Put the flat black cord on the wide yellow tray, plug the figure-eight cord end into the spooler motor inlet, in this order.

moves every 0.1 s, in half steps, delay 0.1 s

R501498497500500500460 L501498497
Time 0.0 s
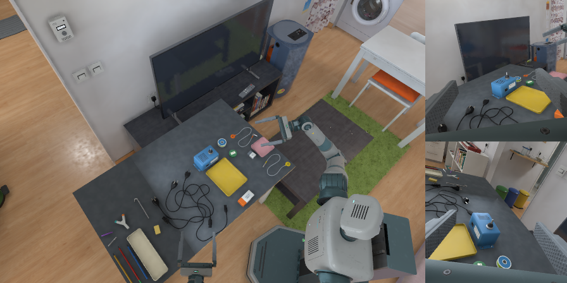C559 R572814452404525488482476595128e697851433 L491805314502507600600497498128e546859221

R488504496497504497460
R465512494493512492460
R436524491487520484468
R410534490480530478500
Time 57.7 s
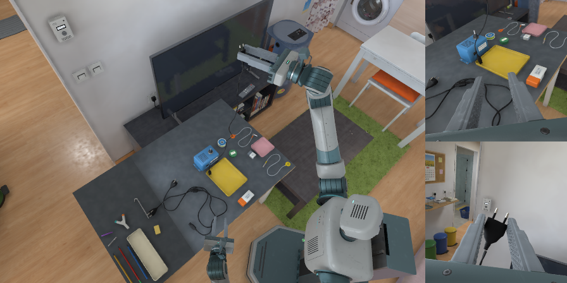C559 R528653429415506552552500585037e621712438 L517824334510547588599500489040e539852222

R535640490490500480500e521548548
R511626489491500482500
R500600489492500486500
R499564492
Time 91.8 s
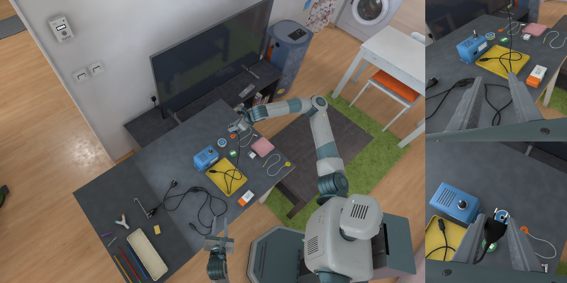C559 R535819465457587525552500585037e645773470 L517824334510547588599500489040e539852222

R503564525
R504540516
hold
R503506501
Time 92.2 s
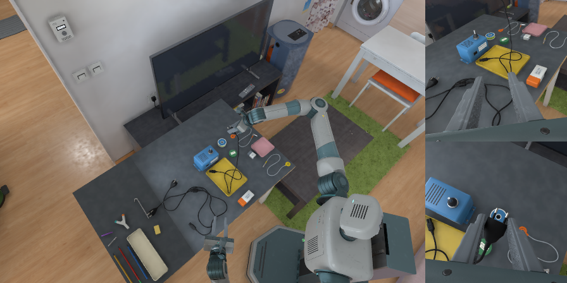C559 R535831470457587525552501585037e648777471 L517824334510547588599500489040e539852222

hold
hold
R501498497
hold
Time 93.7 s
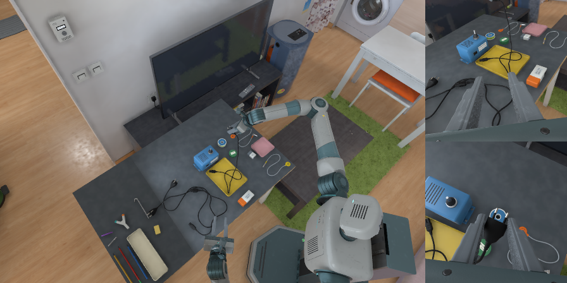C559 R535831469457587525552501585037e646775471 L517824334510547588599500489040e539852222

R431502430
R427504413
R433506402
R462510394500494500500e424476483
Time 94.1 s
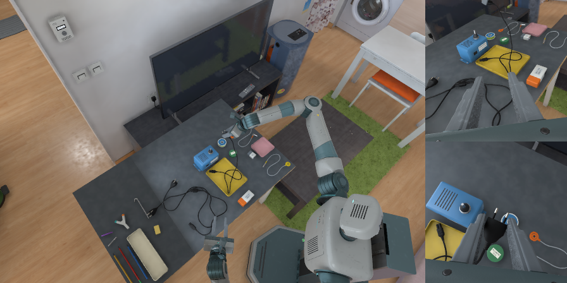C559 R526832461458587526552500585037e636773470 L517824334510547588599500489040e539852222

R497514394499488498500
R534518401499484498500
R561520409497482497500
R576520416497482497500
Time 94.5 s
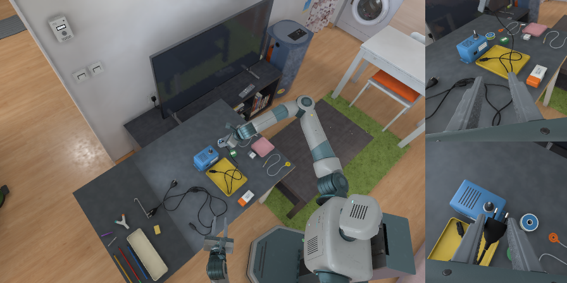C559 R522834446457587524548500588037e627770468 L517824334510547588599499489040e539852222

R581520423497482497500
R573516434499484496500
R561514448499486496500
R540508465
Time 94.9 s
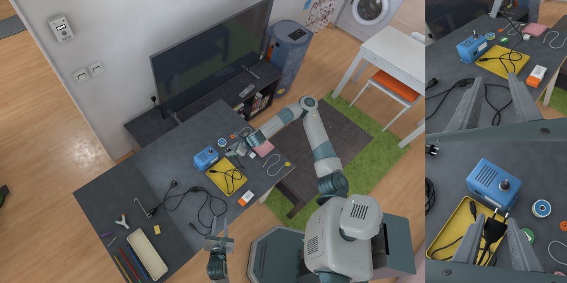C559 R533837434456588519540500592037e633773469 L517824334510547588599500489040e539852222

hold
hold
hold
hold
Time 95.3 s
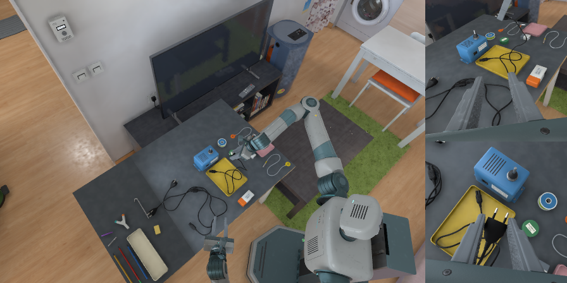C559 R538839430456588517537501593037e635774469 L517824334510547588599500489040e539852222

R485504484
R464512469e438484486
R438520452e405478477
R420528439
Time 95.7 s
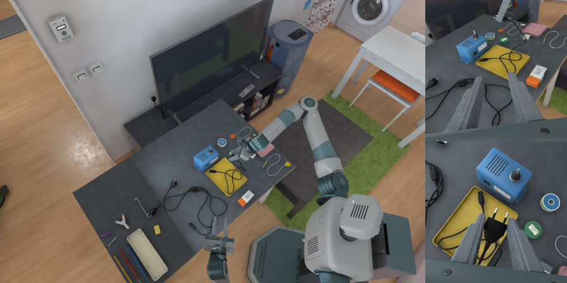C559 R535840428456588517537501593037e632773469 L518824334510547588599500489040e539852222

R411532432
R409532428
R420526435
R434522447
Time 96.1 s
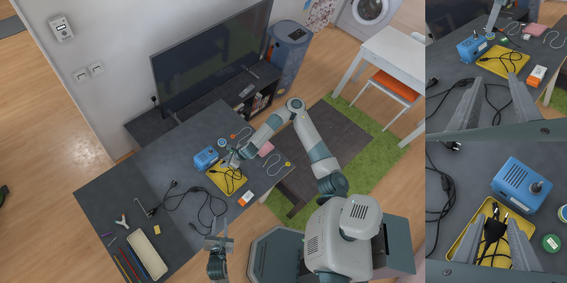C559 R521845419457589517537500593037e614770464 L517824334510547588599500489040e539852222

R457514463
hold
hold
hold
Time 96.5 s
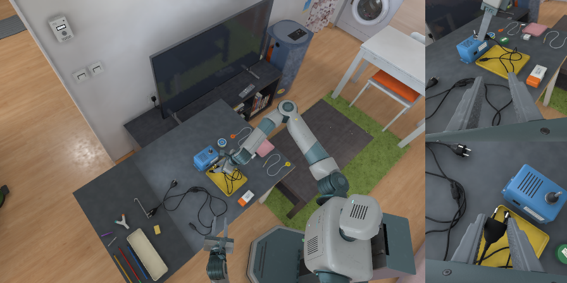C559 R514847413456588517537500593037e603771460 L517824334510547588599500489040e539852222

hold
hold
R502514510501506502500e494500496
R500534522501510504500e495512498
R502558538505518507500
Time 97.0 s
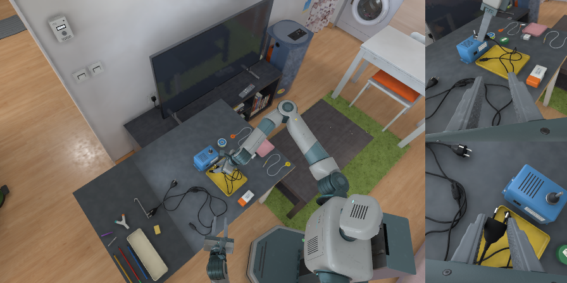C559 R514848413456588517537500593037e603771460 L517824334510547588599500489040e539852222

R502576549506522509500
R509584555506528509500
R515584554506532509500
R523578553505538507500
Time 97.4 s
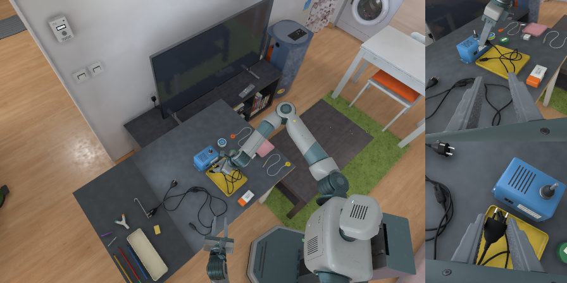C559 R514858420456586523546500589037e603776461 L517824334510547588599500489040e539852222

R528572549505540507500
R534568547504544505500e488538496
R537564545504544505500
R538558541503540503500
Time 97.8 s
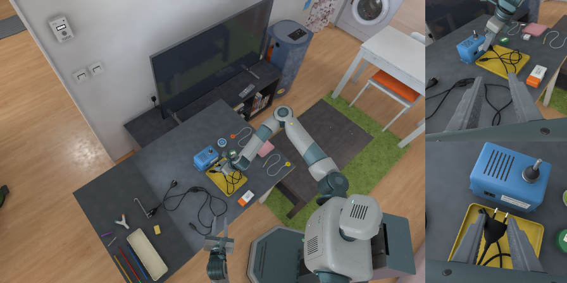C559 R518870428459584534563500577037e603784461 L517824334510547588599500489040e539852222

R533550534503534503500
R522532523503524501500
hold
hold
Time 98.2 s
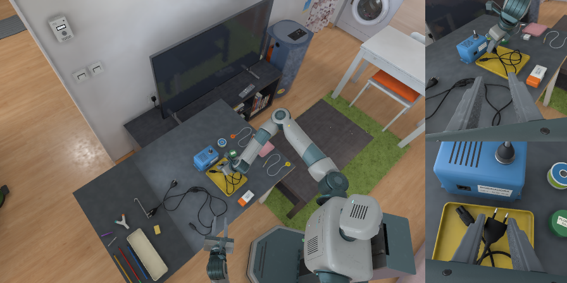C559 R523878433465583543577500564037e602788460 L517824334510547588599500489040e539852222

R504500499
hold
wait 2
R500508500501500502500
R500518500
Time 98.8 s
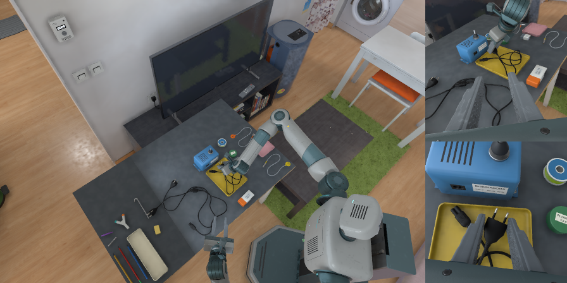C559 R524879434466583544579499562036e601789460 L517824334510547588599500489040e539852222

R500526500503500503500
R500528500
R500520500
hold
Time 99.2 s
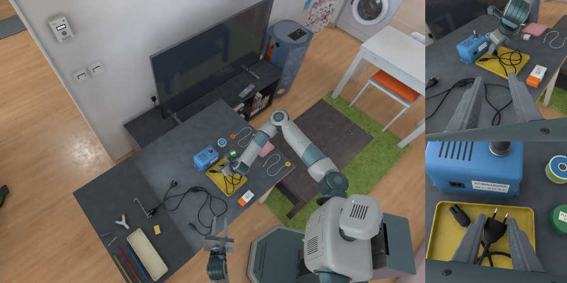C559 R523883434465582545579500562037e600792459 L517824334510547588599500489040e539852222

hold
R502500499
hold
hold
hold
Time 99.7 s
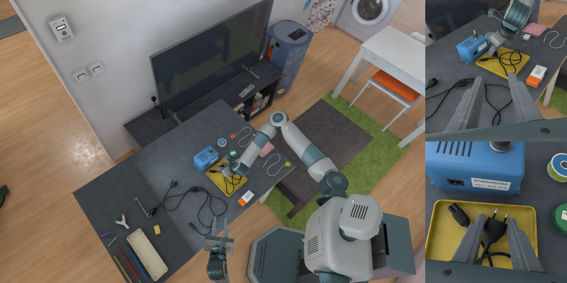C559 R523884434465582545579500562036e600792459 L517824334510547588599500489040e539852222

hold
R503498501
hold
hold
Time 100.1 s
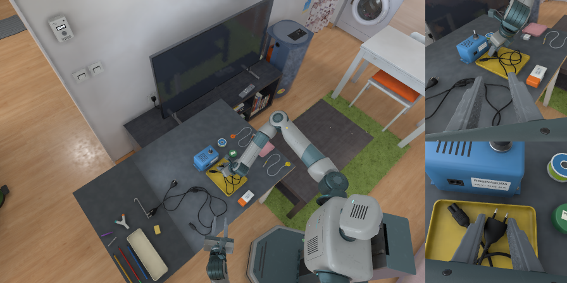C559 R523884434465582545579500562036e600792459 L517824334510547588599500489040e539852222

hold
hold
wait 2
R502498499500500500511
hold
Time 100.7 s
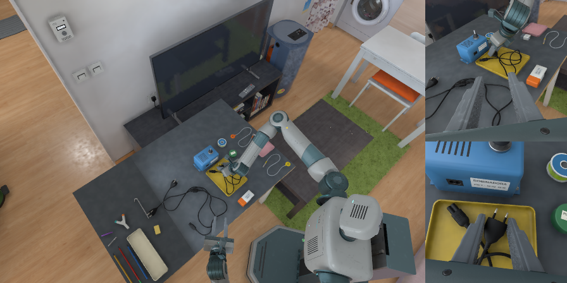C559 R523884434465582545579500562039e600792459 L517824334510547588599500489040e539852222

hold
hold
R502474499e501484502
R499452498e504470505
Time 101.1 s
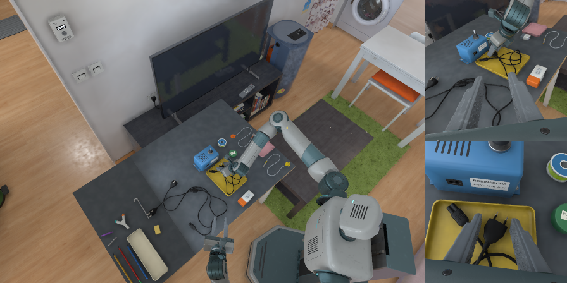C559 R523884435465582545579500562047e600792460 L517824334510547588599500489040e539852222

R493432494500492500500
R489430489500484500500
R486446486499472498500
R485466484499462498500
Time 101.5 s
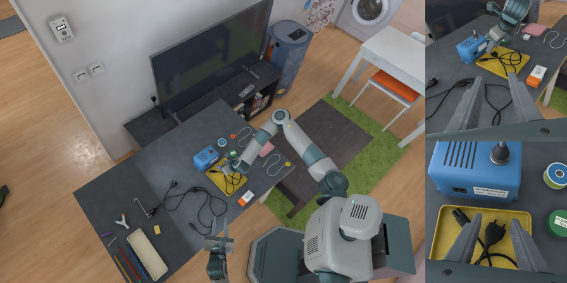C559 R523877434464582544577500564047e602788460 L517824334510547588599500489040e539852222

R485482484499454496500
R484490483499448498500e534486516 Le499500503
R484494483499448498500
R482496481499446498500
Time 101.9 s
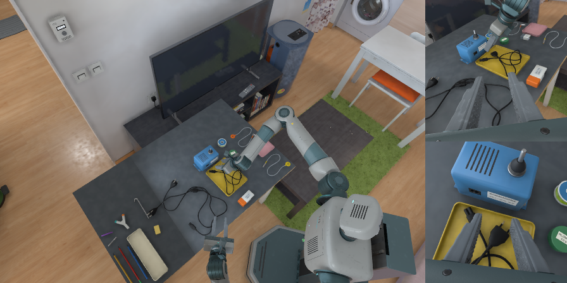C559 R520873432456583533559499581047e608784463 L517824334510547588599500489040e539852222

R483500479497448497500
R483500479497448497500
R483500479497448497500
R483500479499448496500e517486506 Le499500503
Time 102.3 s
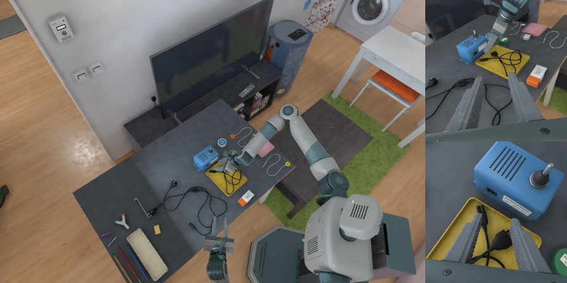C559 R517873429450584521537499593047e612784465 L517824334510547588599500489040e539852222

R485500478499446496500e510486503
R485500478499448498500e502482499
R490498485497462499500e502488499
R494498490
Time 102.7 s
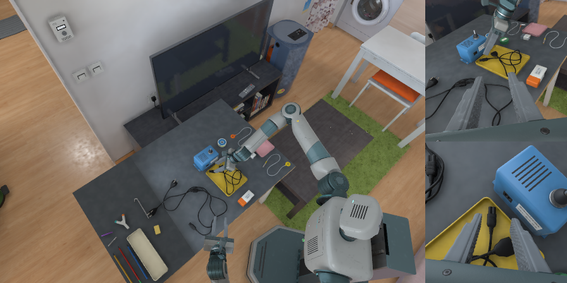C559 R515873426448585506511499599047e614782465 L517824334510547588599500489040e539852222

hold
hold
hold
hold
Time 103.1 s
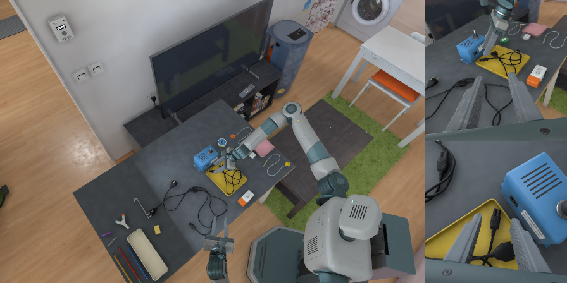C559 R514873425448585500501500600047e615781466 L517824334510547588599500489040e539853223

R498514501500502500479
R494530502500504500500
R490546502
R490552502502504499500
R494550500
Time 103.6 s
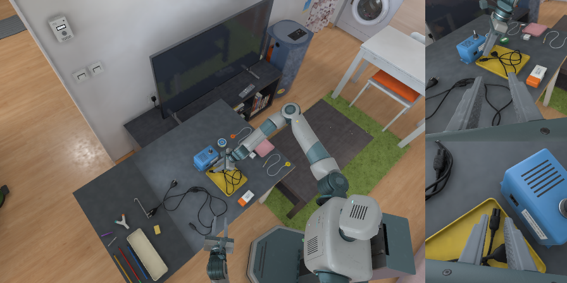C559 R513878426448586501503501600026e612784465 L517824334510547588599500489040e539853223

R498546501e479524491
R502530499e485512495
R502516499
hold
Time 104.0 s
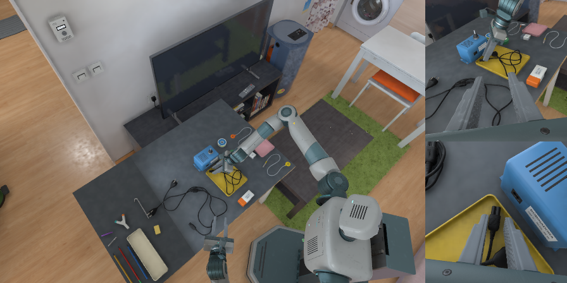C559 R512884426449586502503500600026e611786464 L517824334510547588599500489040e539852222

hold
R501498497
hold
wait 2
R501498497500500500474
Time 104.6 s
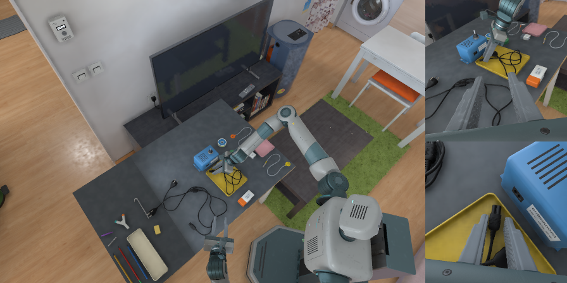C559 R512885426449586502503500600026e610786464 L517824334510547588599500489040e539853222

hold
hold
hold
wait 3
R501480497500502500500
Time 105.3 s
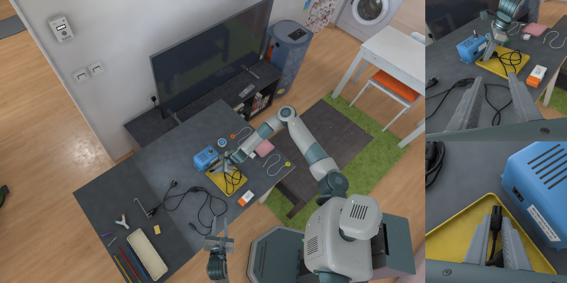C559 R512885426449586502503500600019e610786464 L517824334510547588599500489040e539853222

R499466496500506500500
R499462496500520500500
R496470495501532502500
R496480495501544502500
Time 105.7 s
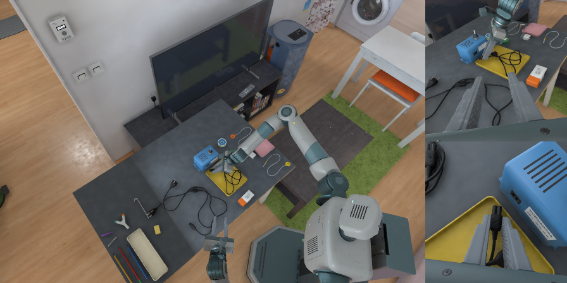C559 R512881426449586505511500599019e610785464 L517824334510547588599500489040e539853222

R494488496501550502500e456506481
R496490495500552500500
R495490493500552500500
R497490493500552500500
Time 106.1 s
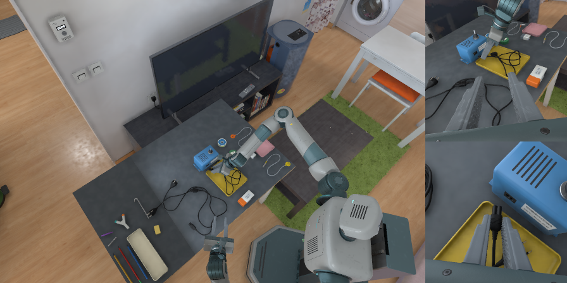C559 R511880425451586517533500594019e605786462 L517824334510547588599500489040e539852222

R497490493502552499500
R498490494502552499500
R498490494502554499500e435506461
R497490493500554500500e437506460
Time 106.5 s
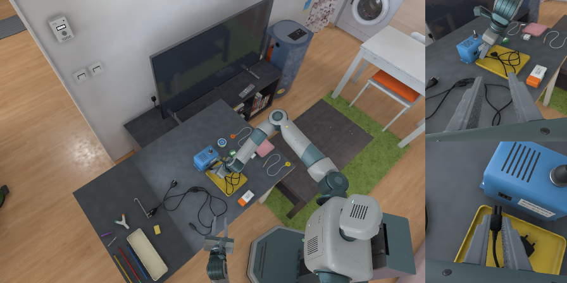C559 R510879425458586529557500582019e597787458 L517824334510547588599500489040e539852222

R499492492500550500500e439502460
R502494493500538500500e456504470
hold
hold
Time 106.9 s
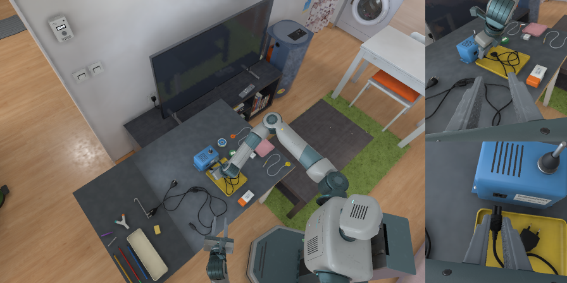C559 R509878424467586539576500565019e588788453 L517824334510547588599499489040e539852222

hold
hold
hold
hold
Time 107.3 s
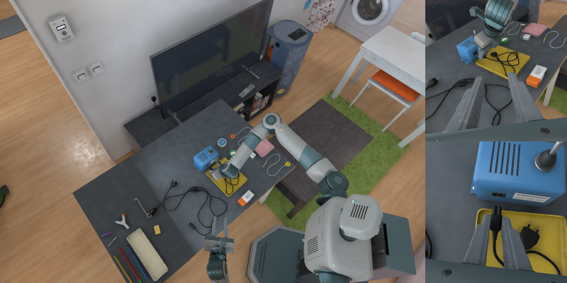C559 R510878424467586540577500564019e588788452 L517824334510547588599500489040e539852222

hold
R500498500
R497498503500502500500
R493498505502504499500
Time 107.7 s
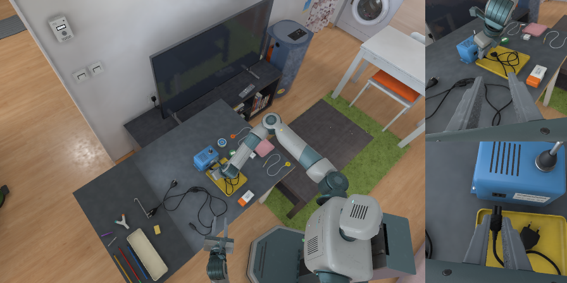C559 R509878424467586540577500564019e588788452 L517824334510547588599500489040e539852222

R492496507502506499500
R490496508502508499500
R491496510500508500500
R491498510
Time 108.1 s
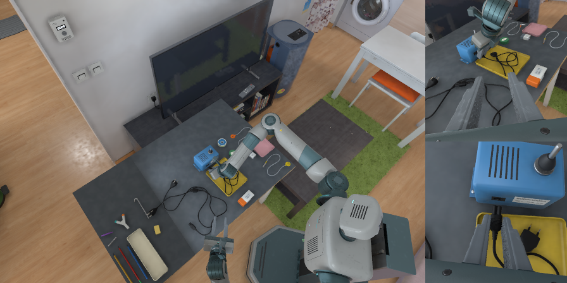C559 R508878425469586541579499561019e586788451 L517824334510547588599500489040e539852222

R490498513
R489498511
R489498511
R491498510
